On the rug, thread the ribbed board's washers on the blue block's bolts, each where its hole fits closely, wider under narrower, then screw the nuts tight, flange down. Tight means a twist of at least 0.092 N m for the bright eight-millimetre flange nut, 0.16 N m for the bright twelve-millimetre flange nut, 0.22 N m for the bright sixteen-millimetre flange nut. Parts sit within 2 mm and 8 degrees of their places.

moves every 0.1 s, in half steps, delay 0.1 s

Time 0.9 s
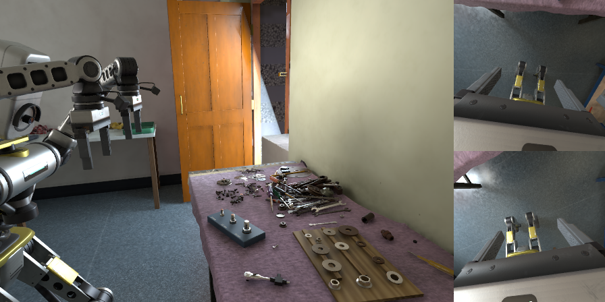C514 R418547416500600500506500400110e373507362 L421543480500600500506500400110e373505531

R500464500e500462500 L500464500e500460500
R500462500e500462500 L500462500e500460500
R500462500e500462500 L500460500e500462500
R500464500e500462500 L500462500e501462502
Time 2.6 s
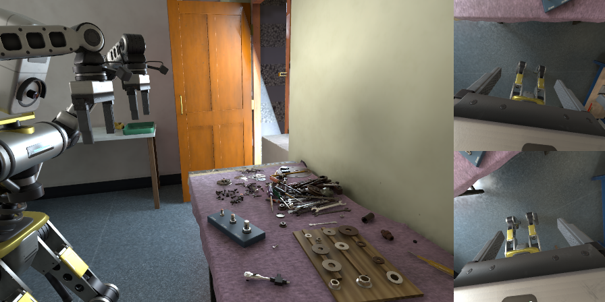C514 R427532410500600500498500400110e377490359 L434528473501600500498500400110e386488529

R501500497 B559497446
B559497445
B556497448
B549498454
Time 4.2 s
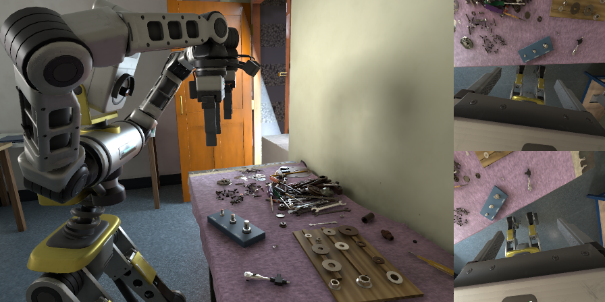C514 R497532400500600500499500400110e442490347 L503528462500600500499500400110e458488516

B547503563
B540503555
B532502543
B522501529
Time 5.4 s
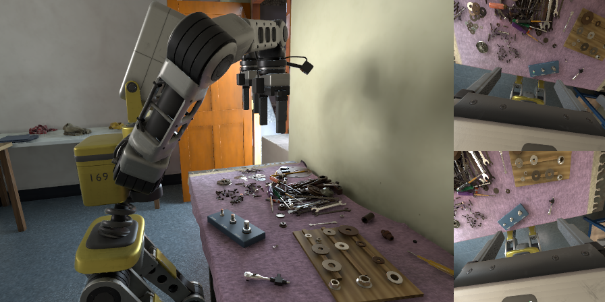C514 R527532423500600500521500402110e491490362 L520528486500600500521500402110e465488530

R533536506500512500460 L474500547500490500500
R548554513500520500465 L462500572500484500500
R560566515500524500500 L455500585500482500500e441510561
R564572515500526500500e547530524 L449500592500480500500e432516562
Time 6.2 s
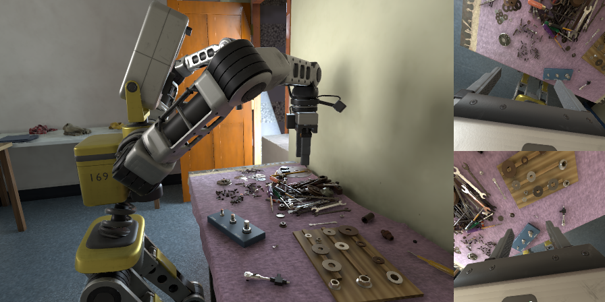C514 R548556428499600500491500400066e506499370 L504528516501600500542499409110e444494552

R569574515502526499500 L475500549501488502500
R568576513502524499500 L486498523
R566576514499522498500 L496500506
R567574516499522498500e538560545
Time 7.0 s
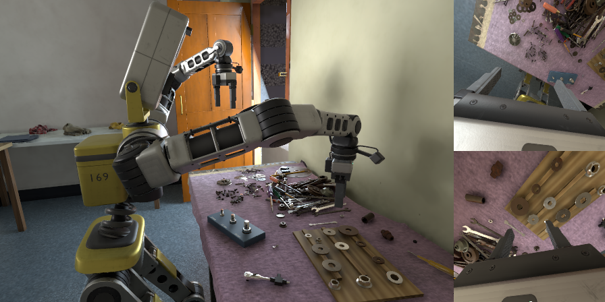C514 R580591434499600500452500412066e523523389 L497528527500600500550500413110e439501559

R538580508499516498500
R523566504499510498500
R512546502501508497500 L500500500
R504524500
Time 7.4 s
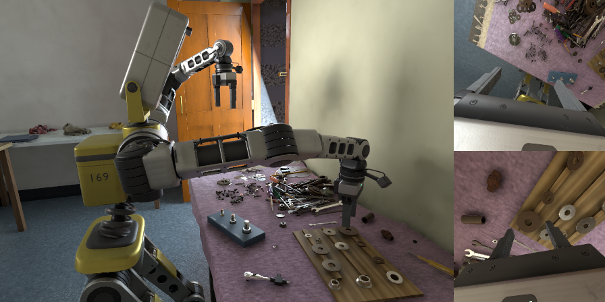C514 R586607436500600500442500418066e526538399 L497528527500600500550500413110e439501559

hold
R500500500500500500500
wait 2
R499514503
R499528503
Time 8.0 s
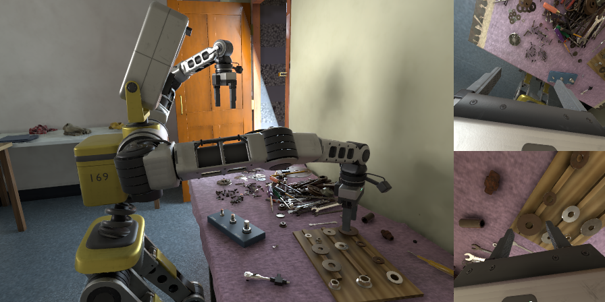C514 R587609436500600500441500419066e526539399 L497528527500600500550500413110e439501559

R499530503
R500520500
R500510500
hold
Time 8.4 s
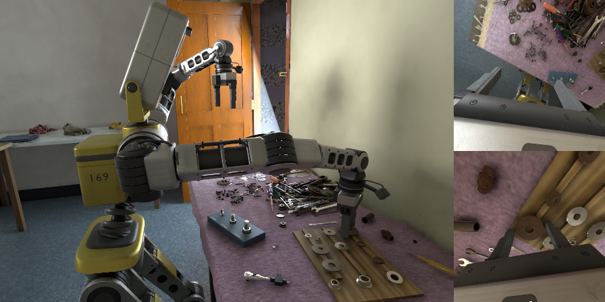C514 R587615436500600500441500419066e526543400 L497528527500600500550500413110e439501559

R500500500
R500500500500500500460
R500500500500500500460
R500500500500500500460
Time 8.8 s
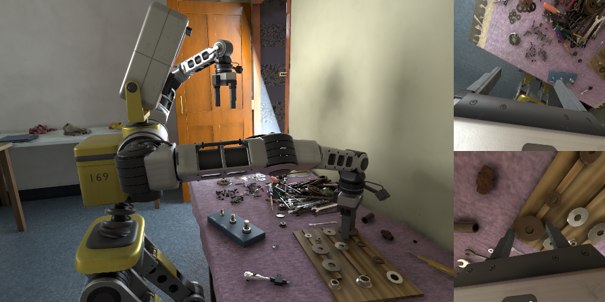C514 R587615436500600500441500419055e526543400 L497528527500600500550500413110e439501559

R500500500500500500490
R500496500500500500490
R500476500500500500490
R497454499
R478434500
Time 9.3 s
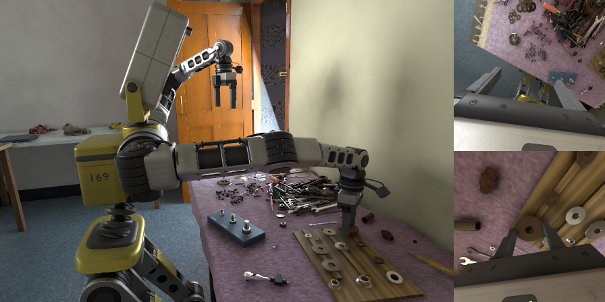C514 R587611436500600500441500419055e526542400 L498528527500600500550500413110e439501559

R457428500
R433446499
R409474498
R398490498
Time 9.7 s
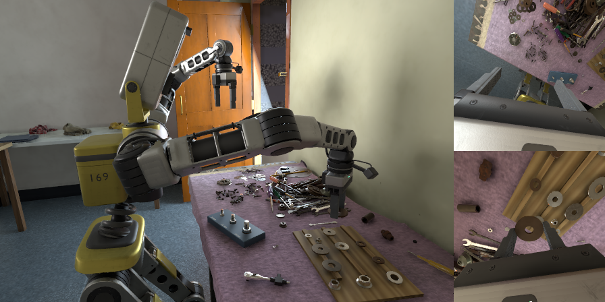C514 R575599436501600500441501419055e525528390 L497528527500600500550500413110e439501559

R396496499
R396500499
R396500499
R395500502
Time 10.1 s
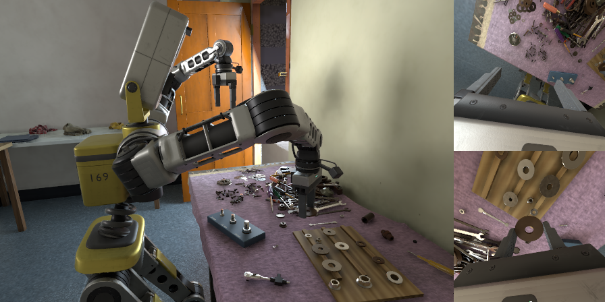C514 R552598436501600500441501419055e520519378 L497528527500600500550500413110e439501559

R395502502
R399502500
R405504500
R426508500e492484501
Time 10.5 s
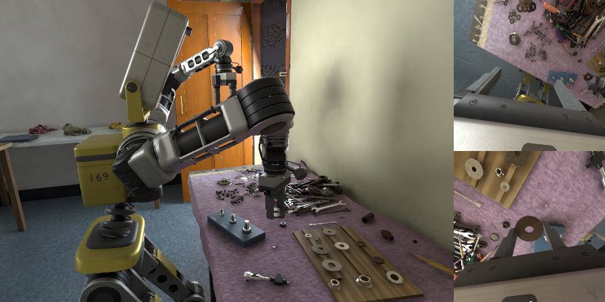C514 R530598436501600500441501419055e516513372 L497528527500600500550500413110e439501559

R450512499e496488506
R474508500
hold
R498500501
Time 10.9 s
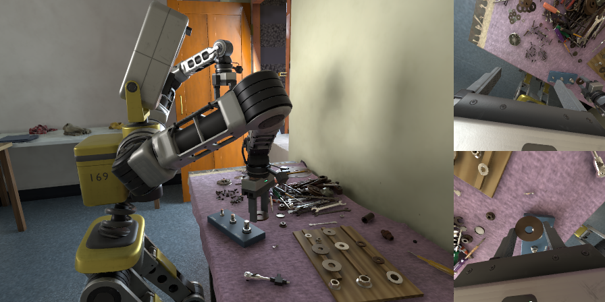C514 R520600436501600500441500419055e515511373 L497528527500600500550500413110e439501559

hold
R498500501
R484504504
R468510506
R463512509
R464512508
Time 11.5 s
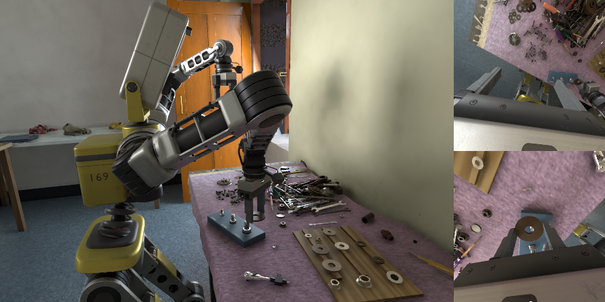C514 R517601437500600500441500419055e516510374 L497528527500600500550500413110e439501559

R476512505
R488510503
R496510500
R497512499
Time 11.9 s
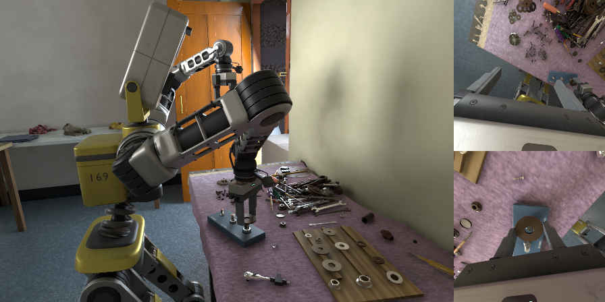C514 R511604438500600500441500419055e516510377 L497528527500600500550500413110e439501559

R500518500
R500522500
R500524500
R500524500
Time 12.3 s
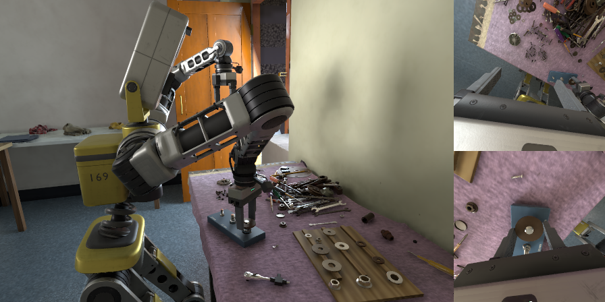C514 R511608438500600500441500419055e518512379 L497528527500600500550500413110e439501559

R500514500e502502510
hold
hold
hold
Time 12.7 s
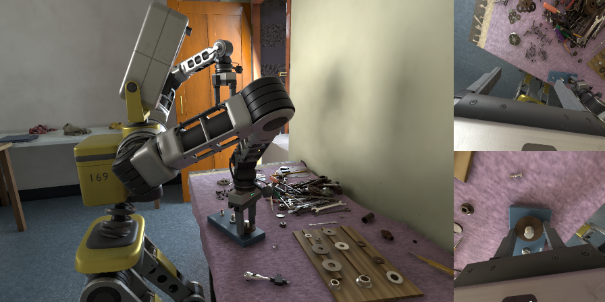C514 R511611438500600500441500419055e518513380 L497528527500600500550500413110e439501559

R500502500500500500510
R500502500500500500509
hold
hold
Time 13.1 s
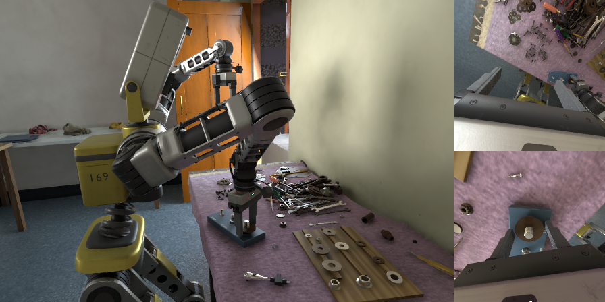C514 R511611438500600500441500419064e518513381 L497528527500600500550500413110e439501559

R500490500
R500466500
R515448494500502500493
R540444482500504500500
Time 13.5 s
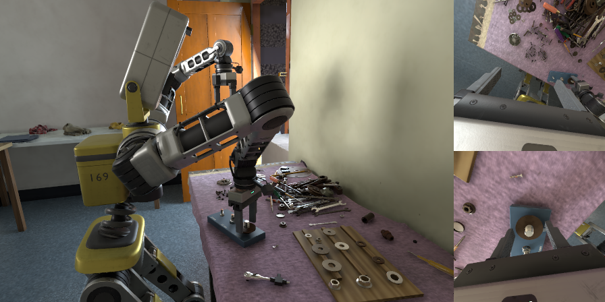C514 R511608438500600500441500419064e517512379 L497528527500600500550500413110e439501559

R566456467500508500500 L500500500
R585476459500510500500
R593492453500512500500e499536449
R595500453500512500500
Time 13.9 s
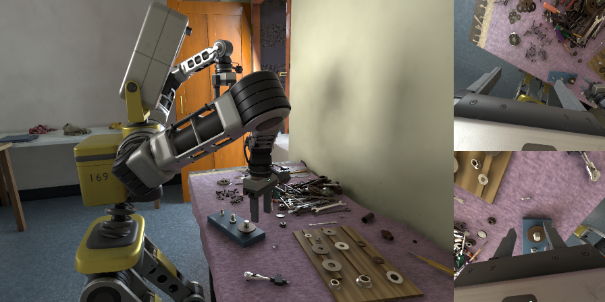C514 R524598432500600500437500422057e514511368 L497528527500600500550500413110e439501559

R595502453500510500500
R595502453498510501500e506536478
R592512456497510499500e512542487
R583532460499510498500e513536499
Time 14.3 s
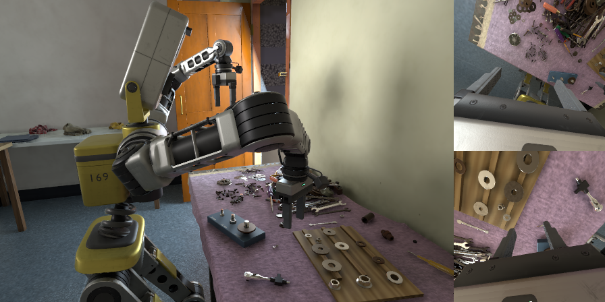C514 R543598423500600500432500427057e515520360 L497528527500600500550500413110e439501559

R561546471499510498500
R533548485
R513538495500502500500
hold
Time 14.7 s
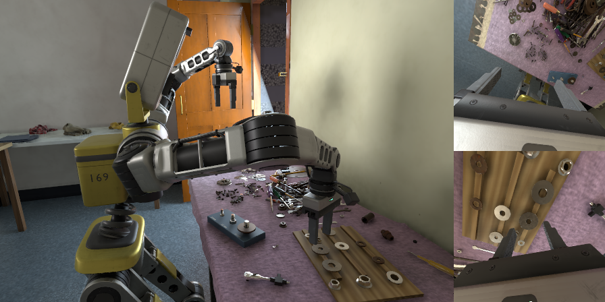C514 R559607414500600499426499432057e517527361 L497528527500600500550500413110e439501559

hold
R498500501
hold
hold
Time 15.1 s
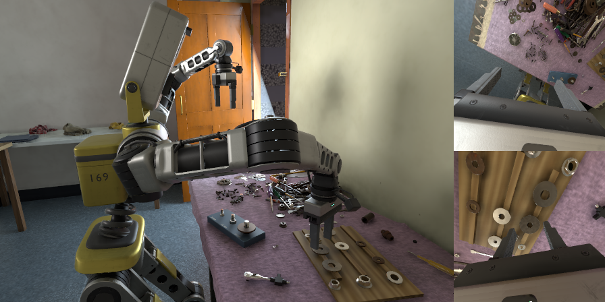C514 R559609414499600500426499433057e518528361 L497528527500600500550500413110e439501559

R500514500
R500526500
R500526500
R500520500
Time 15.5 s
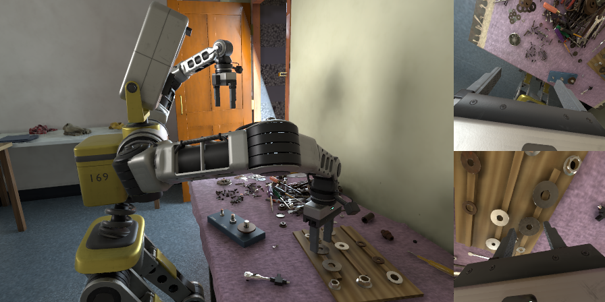C514 R559612414499600500426499433057e518530362 L497528527500600500550500413110e439501559

hold
hold
R500500500501500497460
R500500500500500500460
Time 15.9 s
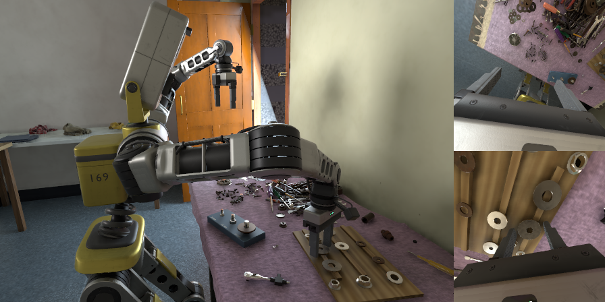C514 R559615414499600500426499433057e519531362 L497528527500600500550500413110e439501559

R500500500500500500460
R500500500500500500490
R498496501500500500490
R500478500500500500490
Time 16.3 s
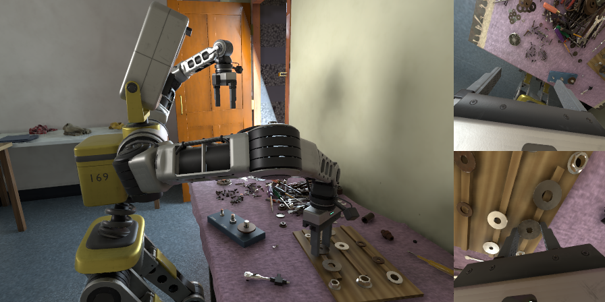C514 R559615414500600500426500433044e519531362 L497528527500600500550500413110e439501559

R498456501
R485436510
R466430522
R443448536
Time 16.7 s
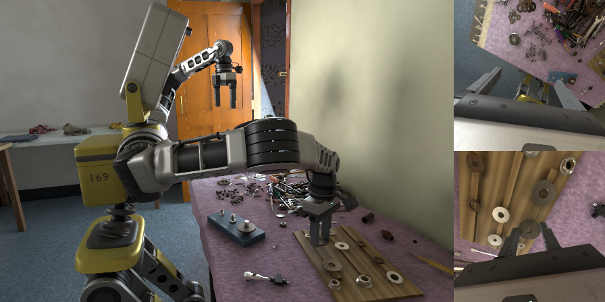C514 R558606415500600500426500433044e517527360 L497528527500600500550500413110e439501559

R425470548
R416488554
R414498554
R416500554
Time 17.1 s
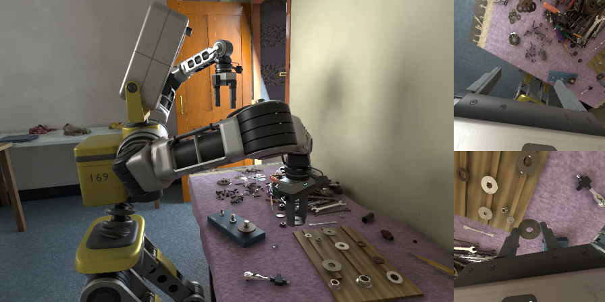C514 R542598425500600500426500433044e516521362 L497528527500600500550500413110e439501559

R416500554
R414500554
R414500554e509478555
R418504553e508478562
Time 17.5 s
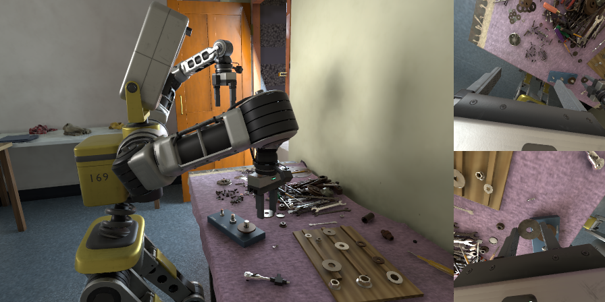C514 R523598437500600500426500433044e518518370 L497528527500600500550500413110e439501559

R425508548
R445516535
R466520522
R484512509
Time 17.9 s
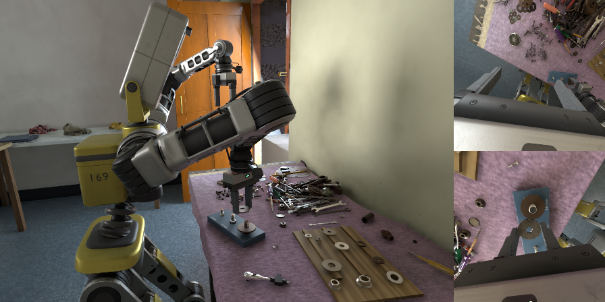C514 R509600446500600500426500433044e519515383 L497528527500600500550500413110e439501559

R494504502
hold
hold
R489506511
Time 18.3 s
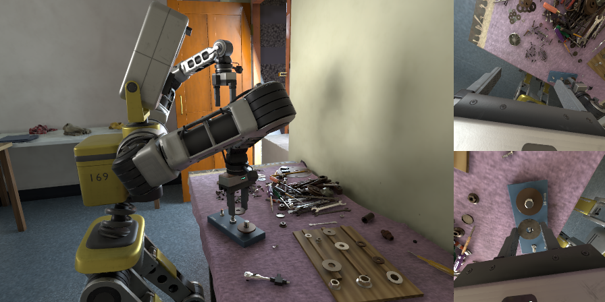C514 R505602448500600500426500433044e520515385 L497528527500600500550500413110e439501559

R479514522
R480514519
R486512512
R491512506
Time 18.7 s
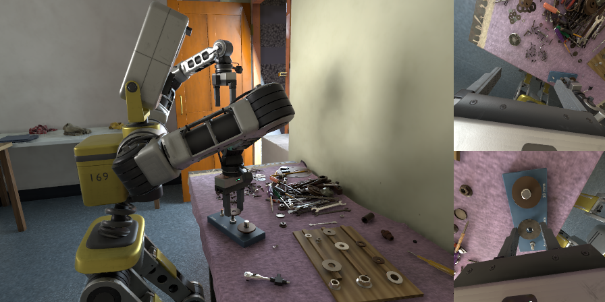C514 R502605452500600500426500433044e521516390 L497528528500600500550500413110e439501559

R499514503
R501516502
R500518500
R499522498
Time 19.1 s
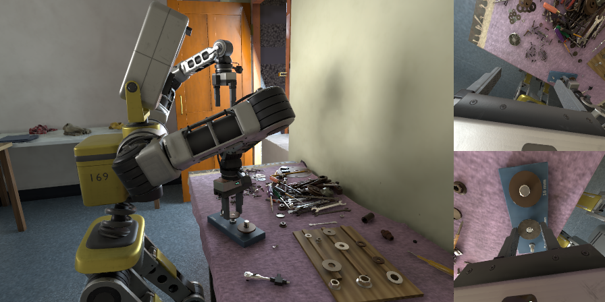C514 R501608452500600500426500433044e521518392 L497528527500600500550500413110e439501559

R500522500
R500514500
hold
hold
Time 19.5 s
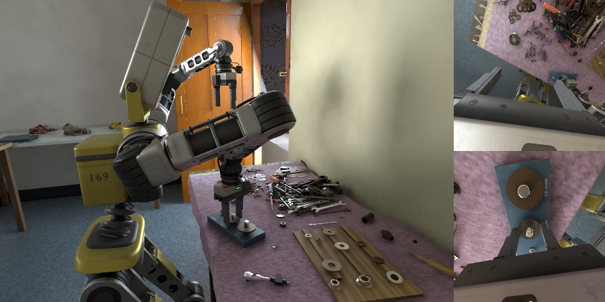C514 R501611452500600500426500433044e522520394 L497528527500600500550500413110e439501559

R499502498500500500510
R500502500500500500509
hold
hold
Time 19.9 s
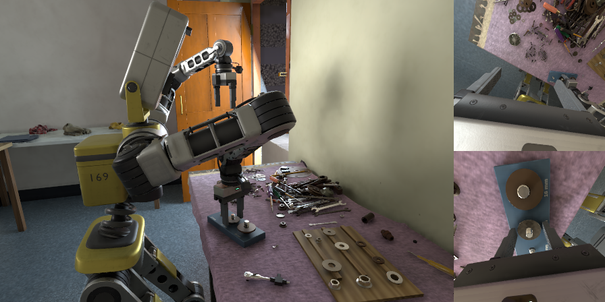C514 R501612452500600500426500433053e522520394 L497528527500600500550500413110e439501559

R500488500
R500466500e490476491
R516448496500500500493
R541442490500502500500
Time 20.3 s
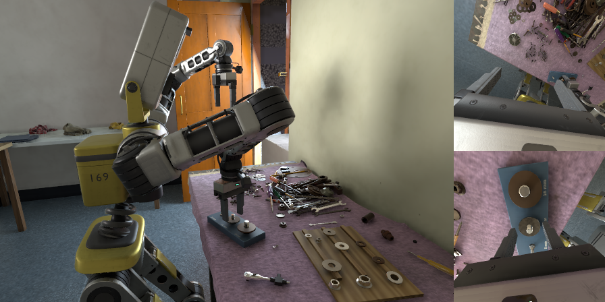C514 R501608452500600500426500433053e521518393 L497528527500600500550500413110e439501559

R567454484
R586474478500504500500
R596490476500506500500
R598500475e503516471
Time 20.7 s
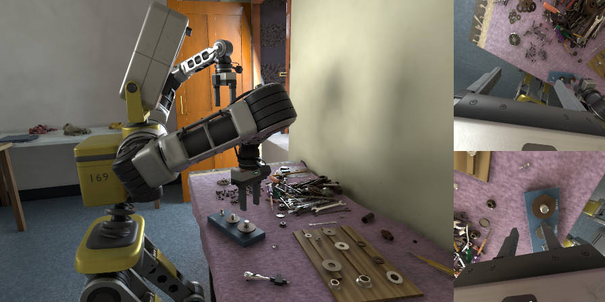C514 R515598449500600500425500434046e520516382 L497528527500600500550500413110e439501559

R601502476500504500500e503514481
R601500476
R598500475499504498500
R598500475499504498500
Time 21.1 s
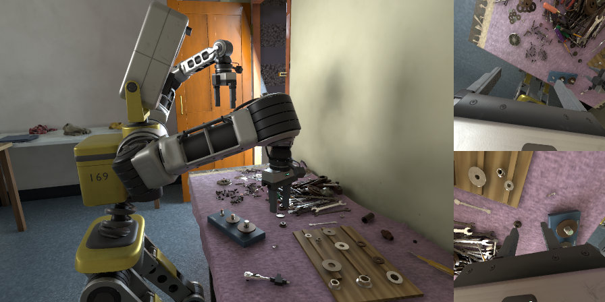C514 R539598443499600500423500437046e521520377 L497528527500600500550500413110e439501559

R599502477499504498500
R599504477499504498500
R592516478500504500500
R582534479500504500500
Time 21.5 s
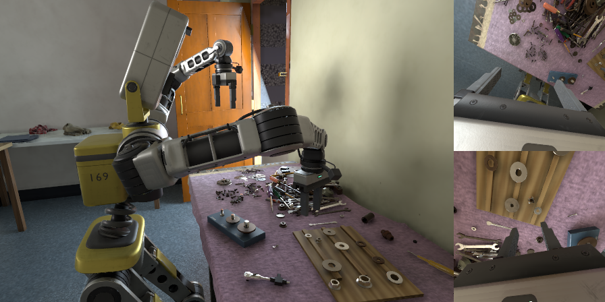C514 R561599437500600500420500439046e523526378 L497528527500600500550500413110e439501559

R559546487
R532546494499502498500
R513534499
hold
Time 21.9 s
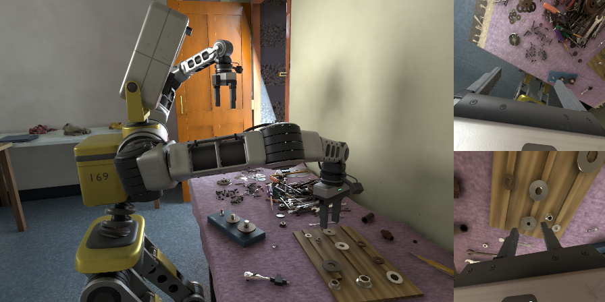C514 R572608435499600500419499441046e525534383 L497528527500600500550500413110e439501559

hold
R498500501
hold
R500502500500502500500
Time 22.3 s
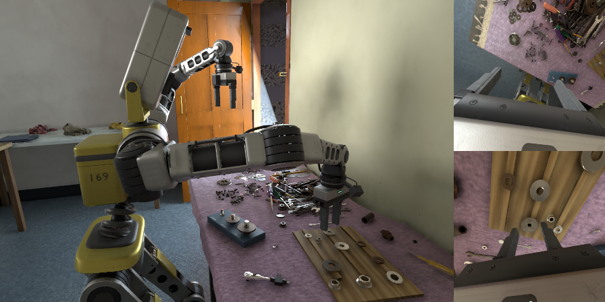C514 R572609435500600500419500441046e526535383 L497528527500600500550500413110e439501559

R500506500500508500500
R498514501500510500500
R498520501500508500500
R500522500
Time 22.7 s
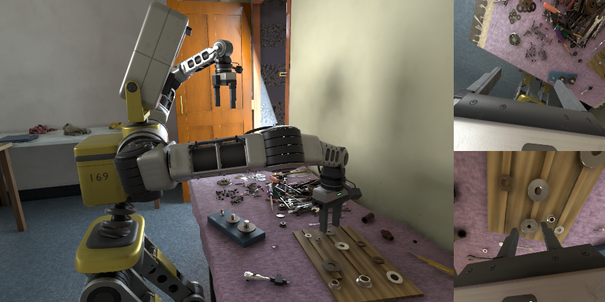C514 R572612435500600500416500445046e526536383 L497528527500600500550500413110e439501559

R502518499500502500500e500502504
R500512500
hold
R500502500
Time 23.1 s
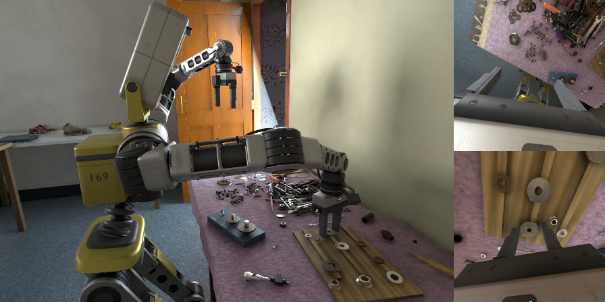C514 R572615435500600500415500447046e526537384 L497528527500600500550500413110e439501559

R500500500500500500460
R500500500500500500460
R500500500500500500460
hold
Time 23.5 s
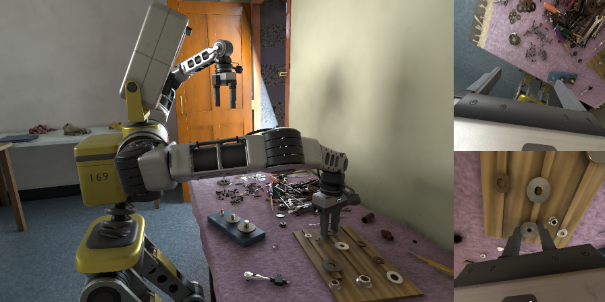C514 R572615435500600500415500447035e526537385 L497528527500600500550500413110e439501559

R500496500
R500476500
R496450502
R478432509
R453430517500500500500
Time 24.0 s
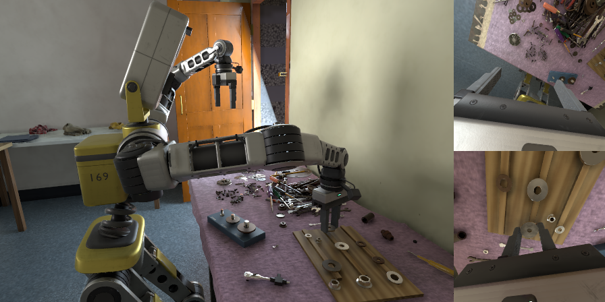C514 R572610435500600500415500447034e525534384 L497528527500600500550500413110e439501559

R426450526
R408474533
R401490538e489466500
R398498537
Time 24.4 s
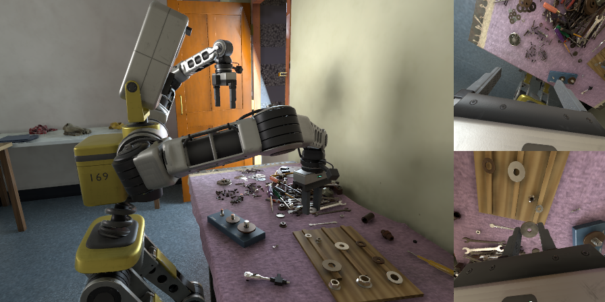C514 R557599440500600500415500447034e523525379 L497528527500600500550500413110e439501559

R397502538
R398500537
R398500537
R399500539
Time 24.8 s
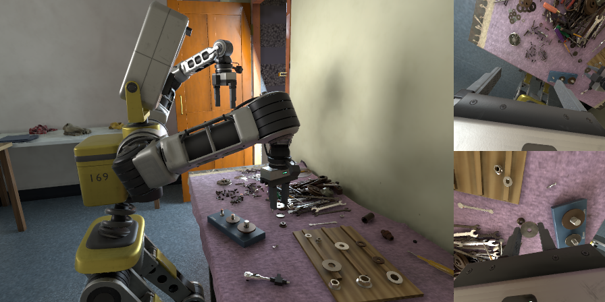C514 R537598448500600500415500447034e521519382 L497528527500600500550500413110e439501559

R399500539e493476546
R398500537
R402504535
R410510532
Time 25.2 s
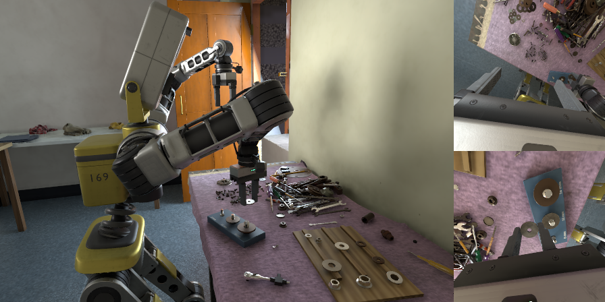C514 R512598457500600500415500447034e520514392 L497528527500600500550500413110e439501559

R433516525
R457520517
R480514508
hold
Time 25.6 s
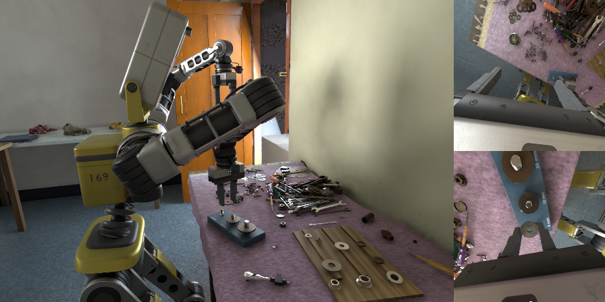C514 R496602463500600500415500447034e518513403 L497528527500600500550500413110e439501559

hold
hold
R490510506
R480520510
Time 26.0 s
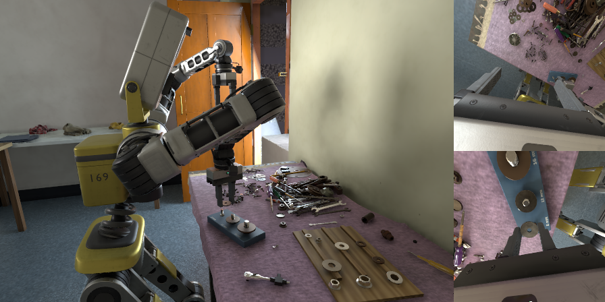C514 R495602463500600500415500447034e518514403 L497528527500600500550500413110e439501559

R482520509
R490514506
R497512503
R500512500
